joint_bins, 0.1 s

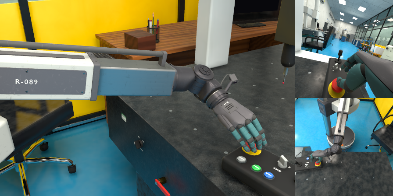R joints 54 79 187 115 70 -59, 342 -699 789, -5 -55 -83, -82 -45 35, 28, tips 17 28 121, 21 71 123, 4 72 123, -12 72 120, -28 74 108. Torso joints 538. Camera -359 -594 1250, 86 24 -45, 26 -96 -1

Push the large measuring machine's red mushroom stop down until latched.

127 130 122 127 129 128 121 128 128 128 128 128 128 128 128 128 128 128 128 128 128 128 128
